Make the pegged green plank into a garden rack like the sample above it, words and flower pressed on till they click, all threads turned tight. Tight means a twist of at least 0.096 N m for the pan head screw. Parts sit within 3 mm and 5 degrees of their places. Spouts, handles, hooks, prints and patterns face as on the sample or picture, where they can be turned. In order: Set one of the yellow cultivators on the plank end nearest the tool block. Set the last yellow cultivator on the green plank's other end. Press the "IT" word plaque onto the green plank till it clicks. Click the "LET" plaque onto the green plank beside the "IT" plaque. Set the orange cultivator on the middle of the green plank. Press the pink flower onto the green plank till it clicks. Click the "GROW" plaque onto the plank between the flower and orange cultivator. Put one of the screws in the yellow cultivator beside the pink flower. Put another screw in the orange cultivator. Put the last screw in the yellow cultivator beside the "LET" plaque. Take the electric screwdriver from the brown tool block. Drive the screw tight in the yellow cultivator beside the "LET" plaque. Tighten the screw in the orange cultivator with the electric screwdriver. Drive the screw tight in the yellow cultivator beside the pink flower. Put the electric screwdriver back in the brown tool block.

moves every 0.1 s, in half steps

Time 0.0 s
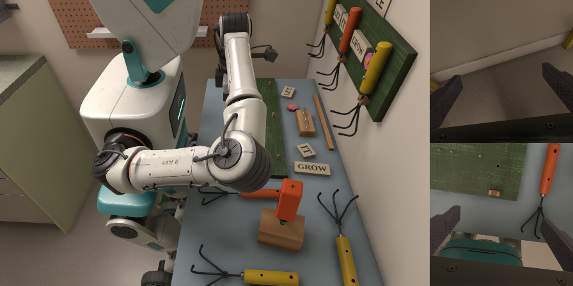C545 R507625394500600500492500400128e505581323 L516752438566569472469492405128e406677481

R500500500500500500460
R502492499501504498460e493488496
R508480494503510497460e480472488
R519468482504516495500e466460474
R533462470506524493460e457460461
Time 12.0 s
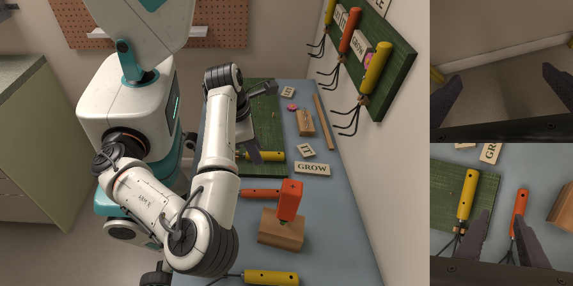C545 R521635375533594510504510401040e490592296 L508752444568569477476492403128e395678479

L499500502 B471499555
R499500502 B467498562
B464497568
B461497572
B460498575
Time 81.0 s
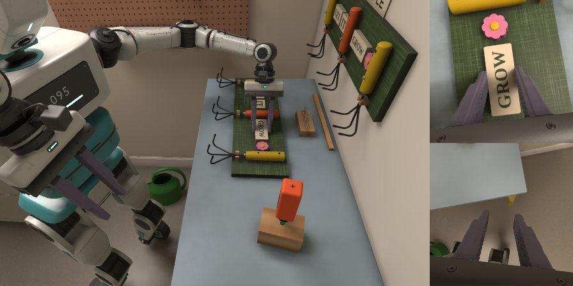C545 R447606320534594496462510408040e387563261 L533665429497590458400500507042e469602492

L504504501500500500500
hold
hold
hold
L500500500
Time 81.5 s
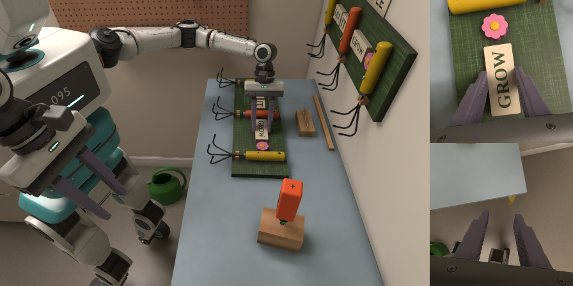C545 R448606320534594496461510408040e387563261 L533665429497590458400500507042e469601492

hold
hold
hold
L500500500500500500510
hold
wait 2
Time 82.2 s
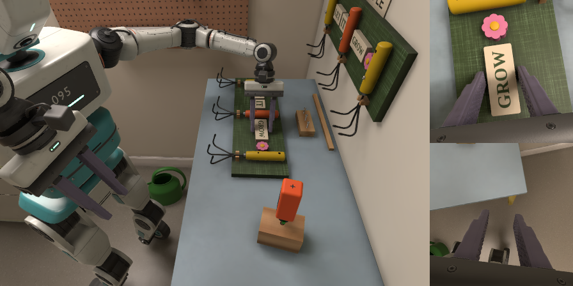C545 R448606320534594496462510408040e387563261 L533665429497590458400500507052e469601492

hold
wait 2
L500496500502500501500
L500484500
L502456499502494501500
L508434500504486499478
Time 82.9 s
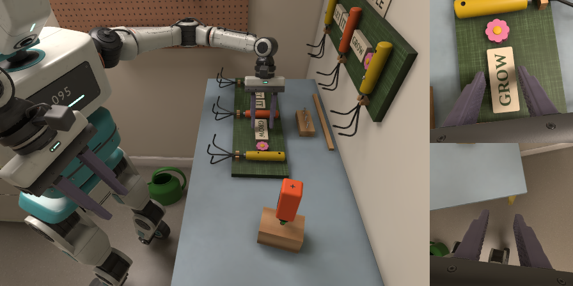C545 R448606320534594496462510408040e387563261 L534658429498591459400499504052e469600492

L520446503509476496500
L530468504512470495500
L536482504512468493500
L541486503511466491500
L543488503508464492500
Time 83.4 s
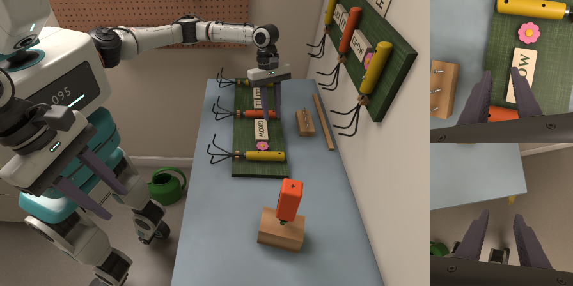C545 R448606320534594496462510408040e387563261 L543651430515594471404507474030e471597491

L545490504506464493500
L546492504504464493500
L545494504502464494500
L545496502497464497500
L547498502494464498500
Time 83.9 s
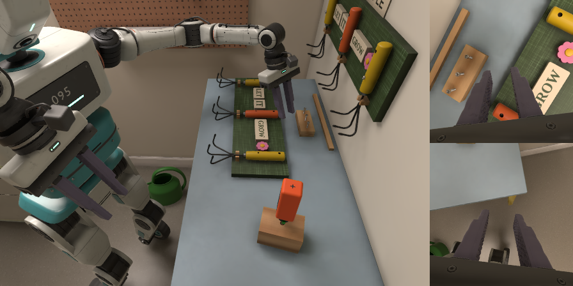C545 R448606320534594496462510408040e387563261 L556649431527594479419510442030e475598486

L548500501492464500500
L546500500489464501500
L545502502490464499500
L545506502490466499500
L543510501490466499500
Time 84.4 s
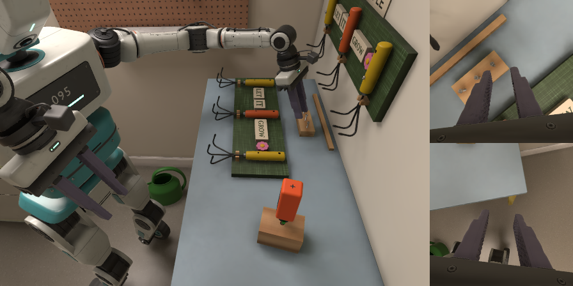C545 R448606320534594496462510408040e387563261 L568650432533592480443503418030e479600479

L537514500492468498500e511498482
L527514501495476496500e505502491
L516510500495484496500e501506496
hold
L502502501
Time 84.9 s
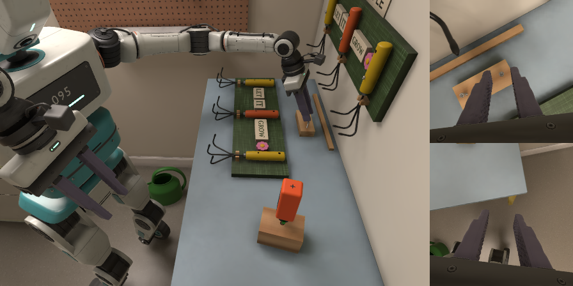C545 R448606320534594496462510408040e387563261 L574652432538591482458500409030e481600476

hold
hold
L507512498
L516524496
L514532495
L507530496500498500470
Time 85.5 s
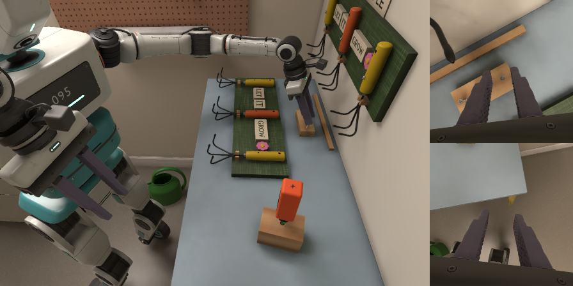C545 R448606320534594496462510408040e387563261 L576657431538591482458500409030e482602473

L502520499
hold
hold
hold
L500500500
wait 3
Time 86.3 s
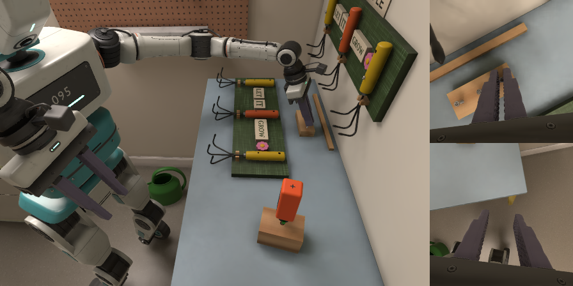C545 R448606320534594496462510408040e387563261 L576660431538591482458500409007e482603473

L500482500
L500462500
L499438498500502500500
L489426493500504500500
L461438475501512502500
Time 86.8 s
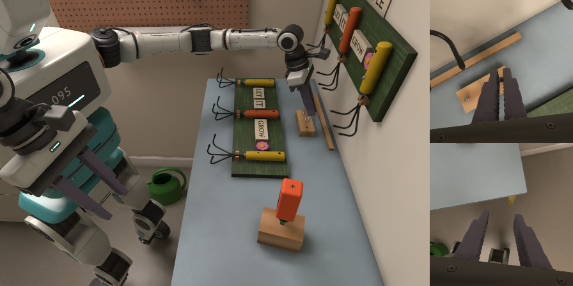C545 R448606320534594496462510408040e387563261 L574645429538591481456500410007e482599473

L431460456501520502500
L417480448501524502500e482494536
L413490447499524502500
L412496443499526502500
L412502443499526502500
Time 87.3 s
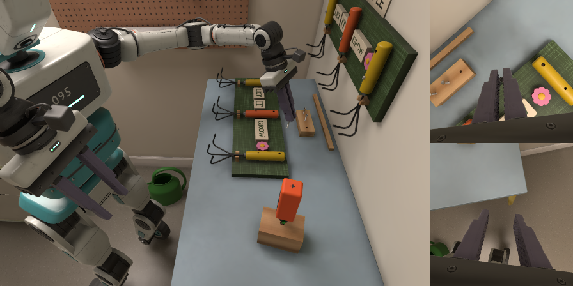C545 R448606320534594496462510408040e387563261 L551641414533591475437501423007e478598482

L413506445499526502500
L413510445499526502500
L419516447498524501500
L426520451498522501500
L444518464499518502500
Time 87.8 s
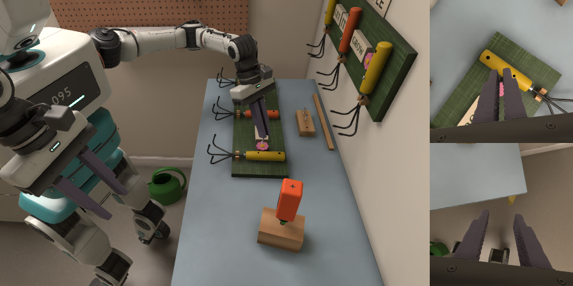C545 R448606320534594496462510408040e387563261 L530644400526591468421500438007e475600485

L463514475500512500500
L481508486
hold
L500500500
hold
L502502501498500499500
